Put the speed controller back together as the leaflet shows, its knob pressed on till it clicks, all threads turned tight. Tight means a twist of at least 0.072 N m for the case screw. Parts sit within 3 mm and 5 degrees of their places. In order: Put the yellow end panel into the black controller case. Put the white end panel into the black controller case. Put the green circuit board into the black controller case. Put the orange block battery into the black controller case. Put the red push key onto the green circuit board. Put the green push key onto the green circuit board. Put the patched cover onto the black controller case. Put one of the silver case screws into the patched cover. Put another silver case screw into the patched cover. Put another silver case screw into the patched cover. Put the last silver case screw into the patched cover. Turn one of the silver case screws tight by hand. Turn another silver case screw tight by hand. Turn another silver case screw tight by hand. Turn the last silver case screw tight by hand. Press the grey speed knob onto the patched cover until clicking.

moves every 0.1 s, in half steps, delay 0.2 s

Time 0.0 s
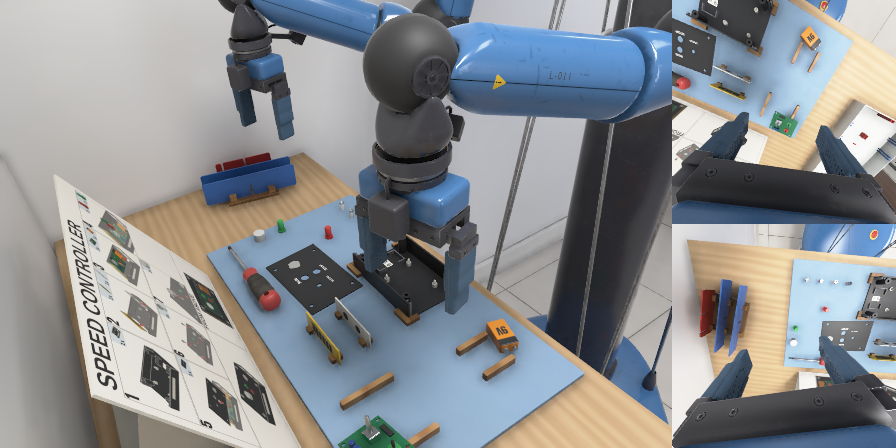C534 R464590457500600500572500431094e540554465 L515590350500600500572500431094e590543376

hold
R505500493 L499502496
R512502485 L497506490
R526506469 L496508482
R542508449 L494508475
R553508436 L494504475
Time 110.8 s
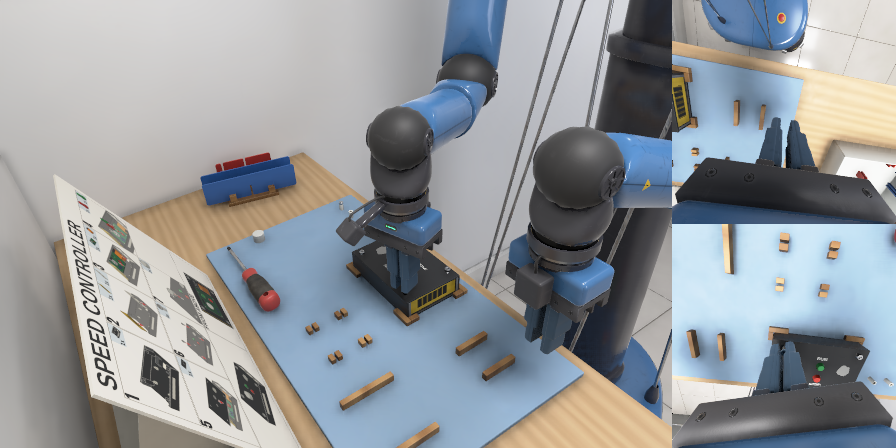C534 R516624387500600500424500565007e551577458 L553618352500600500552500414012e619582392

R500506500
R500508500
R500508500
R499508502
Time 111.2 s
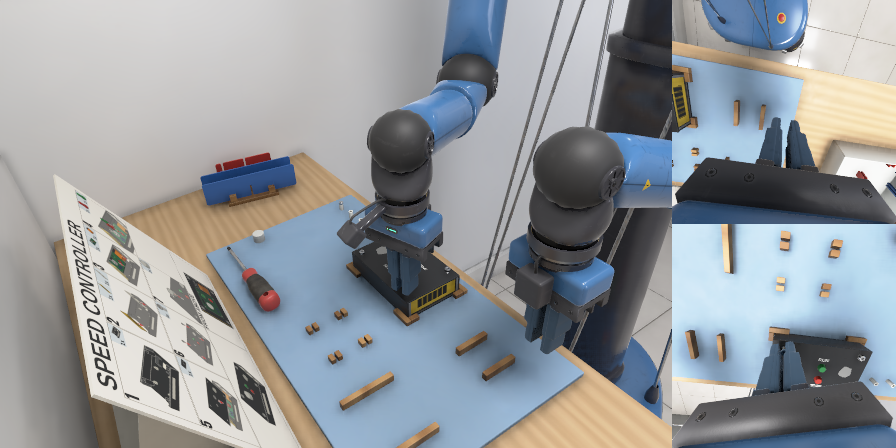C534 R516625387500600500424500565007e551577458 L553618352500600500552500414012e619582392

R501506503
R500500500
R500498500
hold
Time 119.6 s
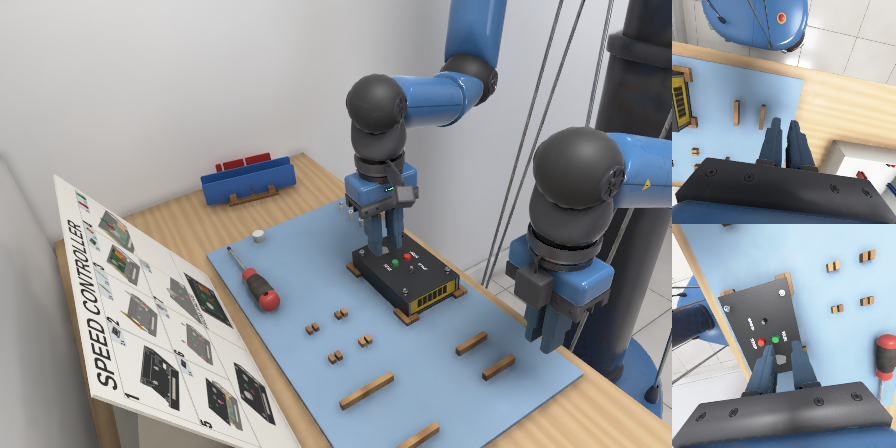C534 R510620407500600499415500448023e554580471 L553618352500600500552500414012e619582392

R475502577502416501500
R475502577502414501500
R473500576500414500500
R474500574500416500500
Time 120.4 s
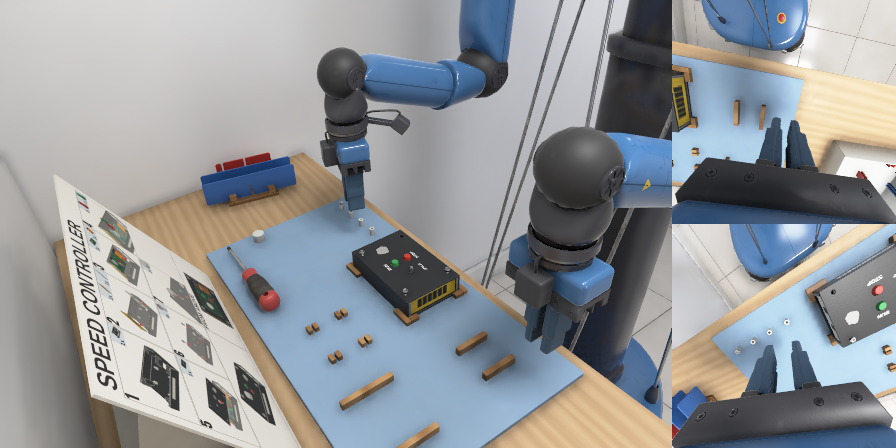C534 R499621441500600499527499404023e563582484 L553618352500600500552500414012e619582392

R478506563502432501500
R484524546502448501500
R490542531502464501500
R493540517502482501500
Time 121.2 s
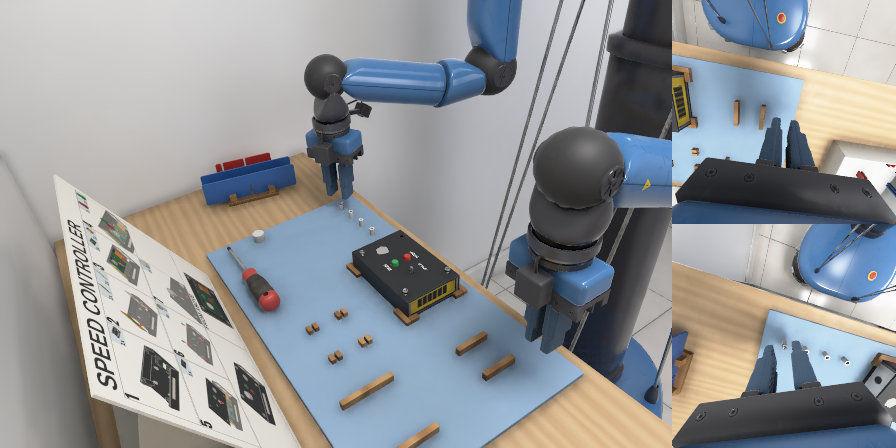C534 R492629461501600500586500448023e567582485 L553618352500600500552500414012e619582392

R500500500
hold
hold
R498508499
R499516497
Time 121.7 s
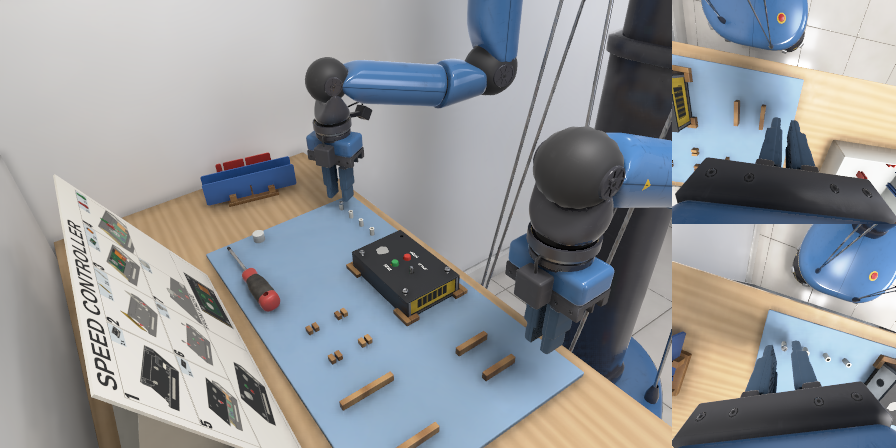C534 R492630461500600500586500449023e567582486 L553618352500600500552500414012e619582392

R501516498
R501514498
hold
R500502500
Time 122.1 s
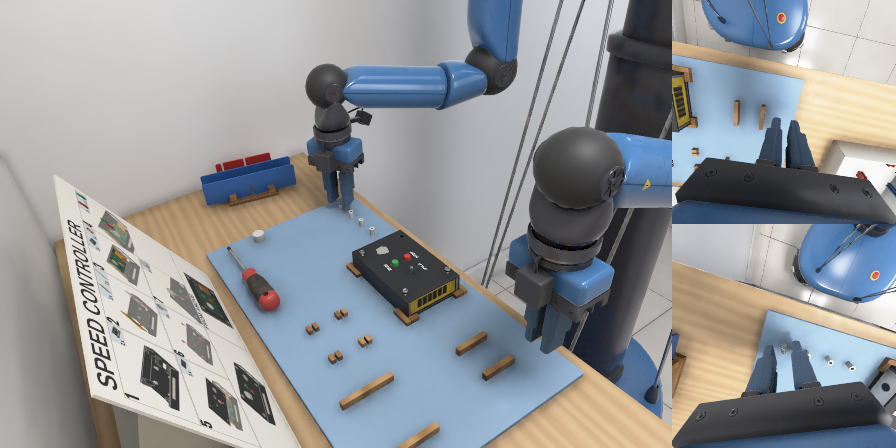C534 R492633460500600500586500449023e567582486 L553618352500600500552500414012e619582392

hold
hold
R500498500499500502476
hold
R500500500500500500500
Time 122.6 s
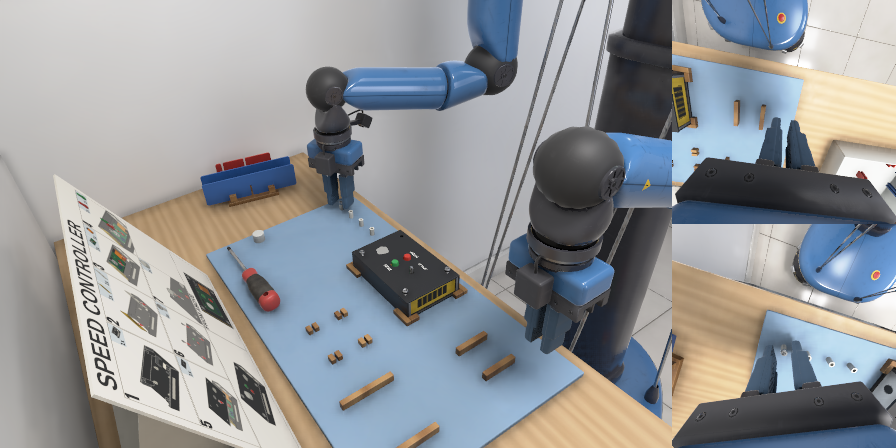C534 R492634460500600500586500449023e567582486 L553618352500600500552500414012e619582392

hold
hold
hold
R500498500
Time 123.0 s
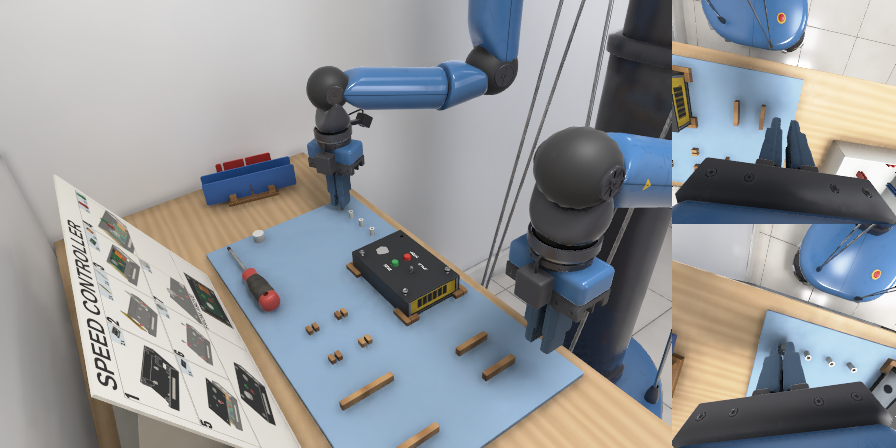C534 R492633460500600500586500449007e568582486 L553618352500600500552500414012e619582392

R500486500
R500472500500498500500
R501452498500486500500
R505440496500470500500
R509450487500454500500
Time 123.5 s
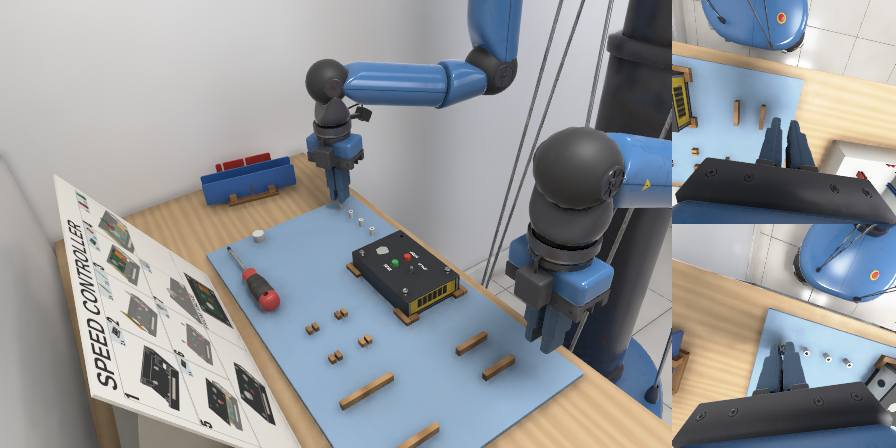C534 R492629460500600500587500450007e567582486 L553618352500600500552500414012e619582392

R517470477501440498500
R523486469501432498500
R527496462500426500500
R528500460498420499500
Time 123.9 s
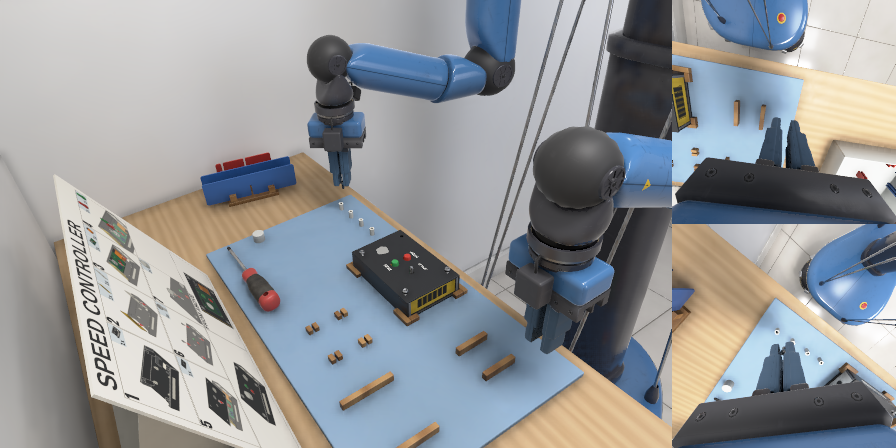C534 R495620456500600500599500487007e566582485 L553618352500600500552500414012e619582392

R529500459498416499500
R529500459500416500500
R529500459500416500500
R529500459498416499500
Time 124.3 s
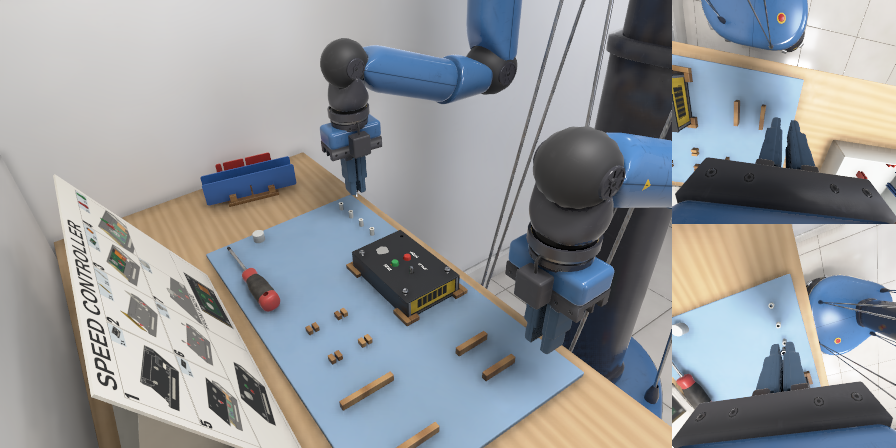C534 R501620447500600500588500548007e567582486 L553618352500600500552500414012e619582392

R530500457498414499500
R532500458498416499500
R531498460500416500500
R529498459500416500500
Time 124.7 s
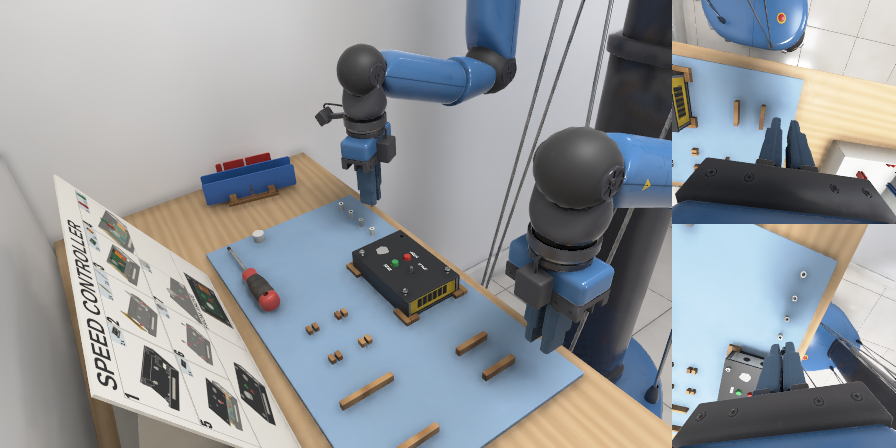C534 R508620438500600500540500591007e567582487 L553618352500600500552500414012e619582392

R529500459498416499500
R528500460498418499500
R526500464500424500500
R520506470500440500500
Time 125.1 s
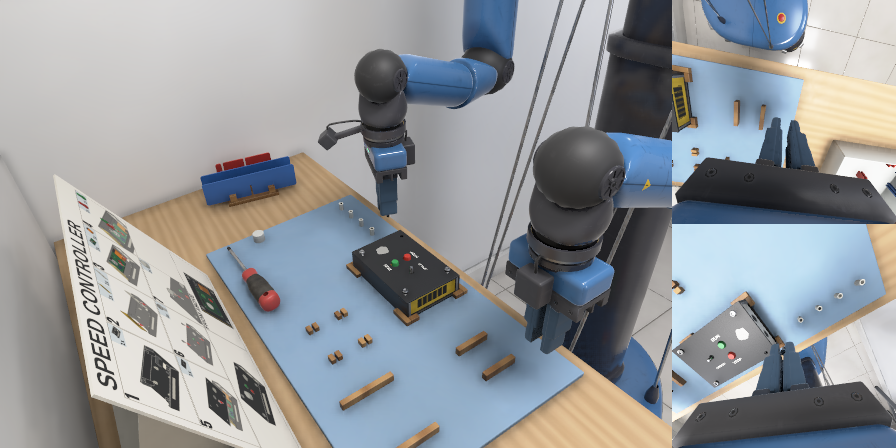C534 R514620429500600500477500597007e566582486 L553618352500600500552500414012e619582392

R517514477498456499500
R509518487498474499500
R505520496500490500500
R500514500500498500500
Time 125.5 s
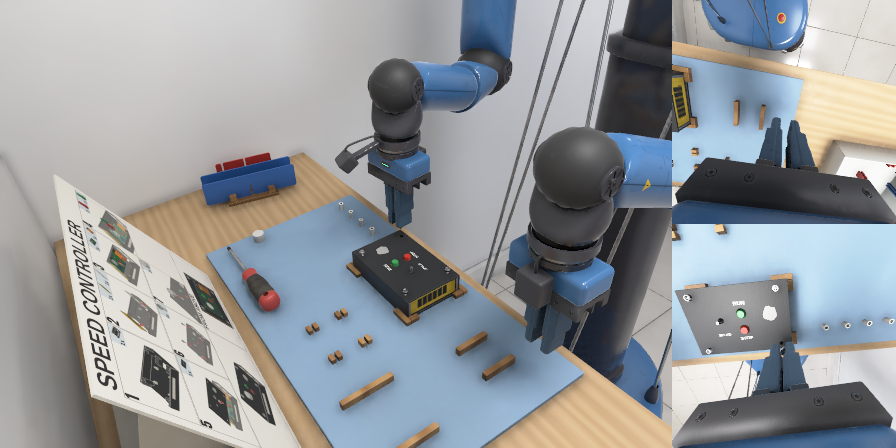C534 R518622423500600500439500579007e564582485 L553618352500600500552500414012e619582392

hold
hold
hold
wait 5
R500502500
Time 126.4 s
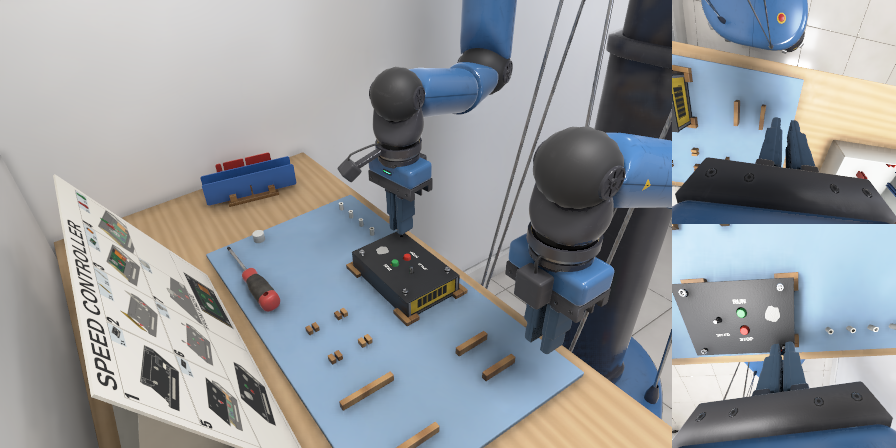C534 R518624422500600500437500578007e565582486 L553618352500600500552500414012e619582392

R500504500
R500506500
R500508500
R500508500
R500506500
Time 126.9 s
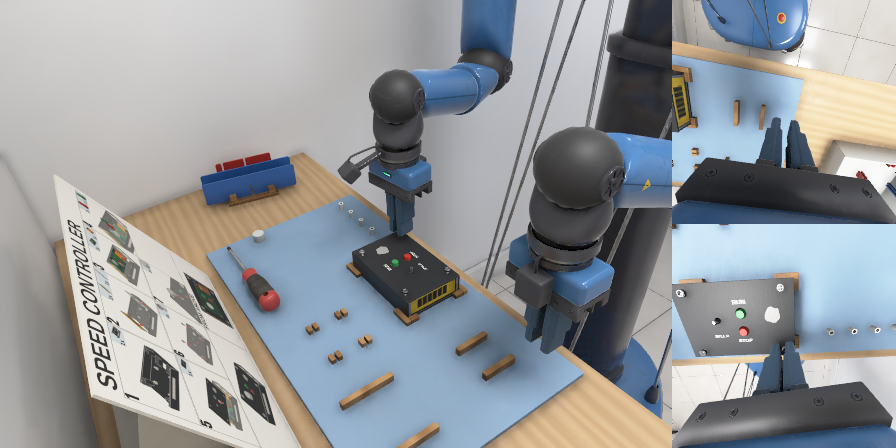C534 R518625422500600500437500578007e565582486 L553618352500600500552500414012e619582392

R500506500
R500506500
R500504500
hold
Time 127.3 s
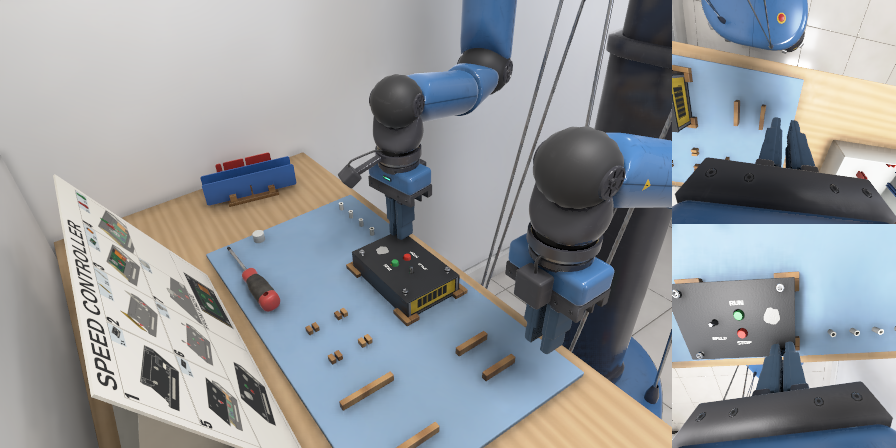C534 R518627422500600500437500578007e565582486 L553618352500600500552500414012e619582392

hold
R500502500500520500500
R500502500500544500500
R500502500500572500500
R500502500500596500500
